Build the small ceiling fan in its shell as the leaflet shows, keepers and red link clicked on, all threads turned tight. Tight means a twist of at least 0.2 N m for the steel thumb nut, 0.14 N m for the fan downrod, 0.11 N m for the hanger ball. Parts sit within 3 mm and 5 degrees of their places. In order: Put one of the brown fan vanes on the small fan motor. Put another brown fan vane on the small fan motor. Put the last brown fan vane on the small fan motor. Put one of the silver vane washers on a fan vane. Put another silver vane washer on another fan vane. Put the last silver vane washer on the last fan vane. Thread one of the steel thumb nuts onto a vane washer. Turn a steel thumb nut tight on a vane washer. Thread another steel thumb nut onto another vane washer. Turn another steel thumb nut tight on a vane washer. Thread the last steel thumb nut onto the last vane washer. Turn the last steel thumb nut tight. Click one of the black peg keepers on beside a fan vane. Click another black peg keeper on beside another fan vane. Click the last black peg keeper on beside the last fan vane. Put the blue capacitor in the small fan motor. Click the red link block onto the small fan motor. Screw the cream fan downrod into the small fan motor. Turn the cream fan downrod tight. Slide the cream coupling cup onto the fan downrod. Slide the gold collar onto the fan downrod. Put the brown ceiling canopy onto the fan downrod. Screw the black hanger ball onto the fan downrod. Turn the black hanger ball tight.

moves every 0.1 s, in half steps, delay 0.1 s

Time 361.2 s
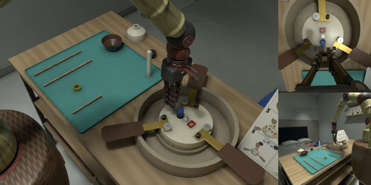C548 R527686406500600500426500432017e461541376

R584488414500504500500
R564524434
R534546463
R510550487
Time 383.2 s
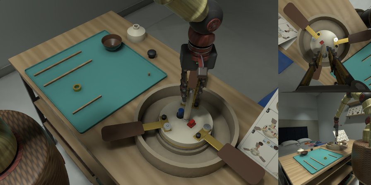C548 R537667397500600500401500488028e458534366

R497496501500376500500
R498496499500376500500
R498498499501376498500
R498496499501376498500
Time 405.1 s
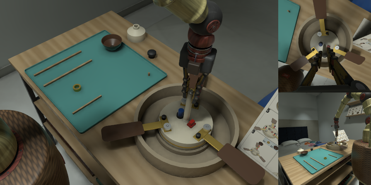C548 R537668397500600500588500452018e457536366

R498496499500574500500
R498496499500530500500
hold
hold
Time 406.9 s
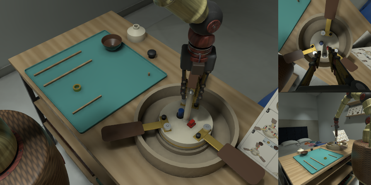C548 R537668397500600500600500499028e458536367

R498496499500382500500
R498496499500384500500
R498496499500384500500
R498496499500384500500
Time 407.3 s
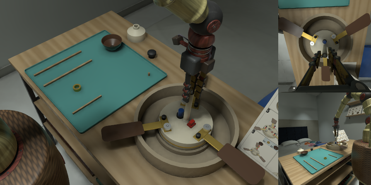C548 R537668397500600500567500574028e458536367

R498498499500382500500
R498498499501382498500
R498496499501382498500
R496496498500384500500
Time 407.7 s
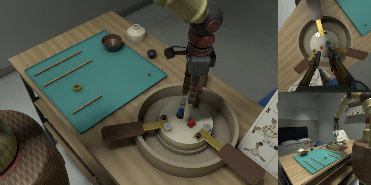C548 R537668397500600500490500599028e458536366

R498496499498384499500
R498498499498382499500
R497496501500382500500
R497496501500384500500
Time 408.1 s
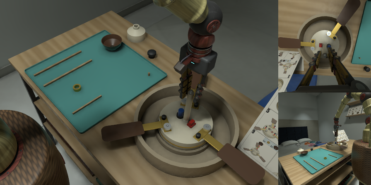C548 R537668397500600500419500559028e457536367

R498496499500392500500
R498496499500428500500
hold
hold
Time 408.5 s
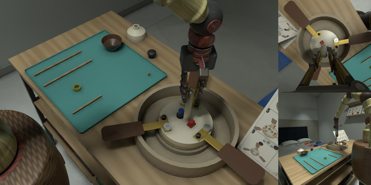C548 R537668397500600500400500492028e458536367

hold
R496498498501500498472
hold
R498496499500500500500
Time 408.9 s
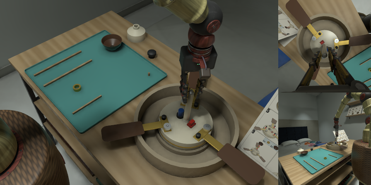C548 R537668397500600500401500490028e457536366

hold
hold
hold
hold
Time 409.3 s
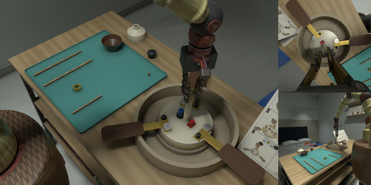C548 R537668397500600500401500490019e458536366

hold
R496498498500524500500
R496498498500568500500
R496498498500602500500
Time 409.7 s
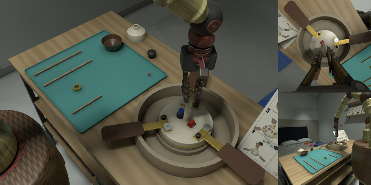C548 R537668397500600500400500502018e458536366

R496498498500614500500
R496498498500614500500
R496498498500614500500
R496498498500614500500
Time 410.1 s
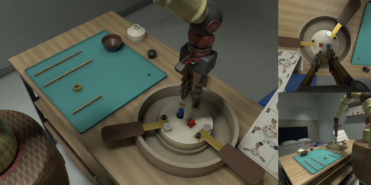C548 R537668397500600500432500573018e457536366

R496498498500616500500
R496498498502616501500
R498498499502614501500
R498498499500614500500
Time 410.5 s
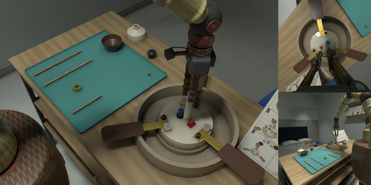C548 R537668397500600500507500600018e457536366

R498498499500616500500
R498498499500616500500
R498498499500616500500
R498498499500616500500
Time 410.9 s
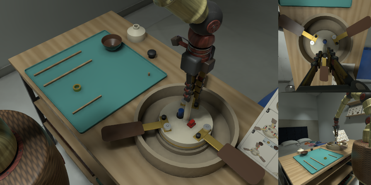C548 R537668397500600500577500563019e458536367

R498496499500616500500
R498496499501616498500
R498496499501616498500
R498496499500616500500
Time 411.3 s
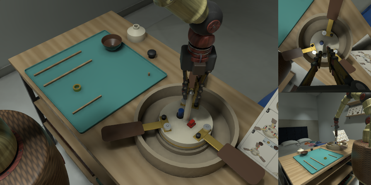C548 R537668397500600500599500487019e458536367

R498498499500616500500
R498498499500592500500
R496498498500548500500
hold
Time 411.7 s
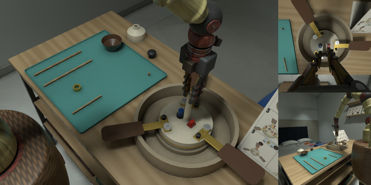C548 R537668397500600500567500426019e458536367

hold
R498496499500502500522
hold
R498496499500500500500
hold
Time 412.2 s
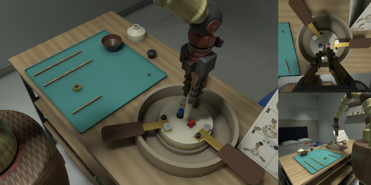C548 R537668397500600500565500424018e458536367

hold
hold
hold
hold
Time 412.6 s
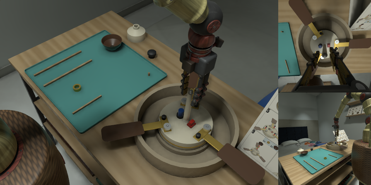C548 R537668397500600500565500424041e458536367

hold
hold
R496476498
R496454498
R498430499
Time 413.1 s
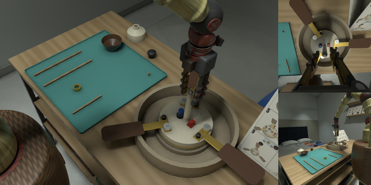C548 R537666397500600500565500424041e457536366

R498426499
R498436499
R498458499
R498478499
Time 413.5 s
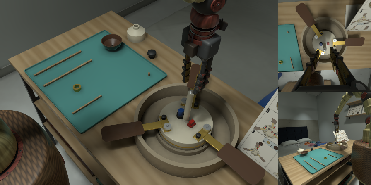C548 R537653397500600500565500424040e452530364

hold
hold
hold
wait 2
R496498498
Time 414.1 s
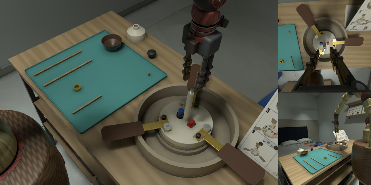C548 R537651397500600500565500424040e451530364

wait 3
B500502500
B499510500
B498520500
B497531500
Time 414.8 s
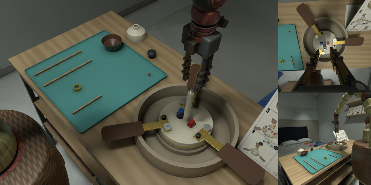C548 R537652397499600500565500424041e450530365

B496541500
B494551500
B494557500
B494562500
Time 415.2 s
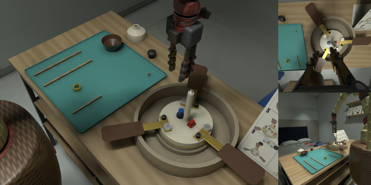C548 R525651410500600500565500424041e439529377

B493565500
B493567499
B493566500
B493563500
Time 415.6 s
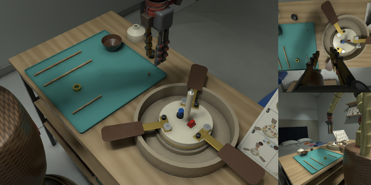C548 R507652429500600500565500424040e421530396

B494558500
B495552500
B495544500
B496534500
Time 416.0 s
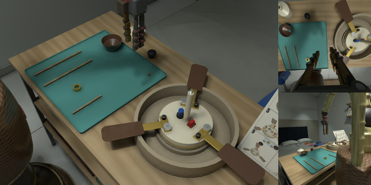C548 R490651447500600500565500424040e404530414

B497523500
B499512500
hold
hold
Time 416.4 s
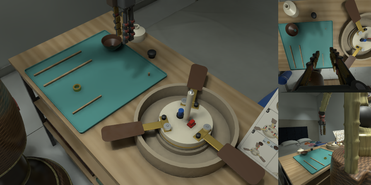C548 R482651455500600499565500424040e397530421

hold
hold
R496496505500500500504
R498504523500498500500
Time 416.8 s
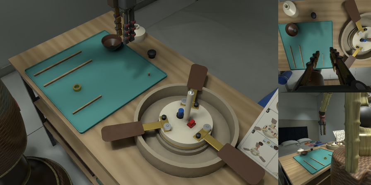C548 R483652454500600500565500424041e397530422

R504514550500494500500
R509526585500490500500
R512534612500486500500
R512538627501486498500
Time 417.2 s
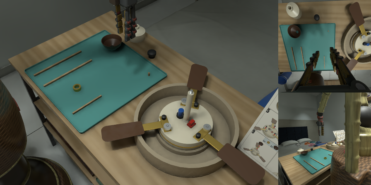C548 R484655464499600500568500427044e400533427

R511538629501486498500
R511538629501484498500
R511538629503484499500
R513538630503484499500
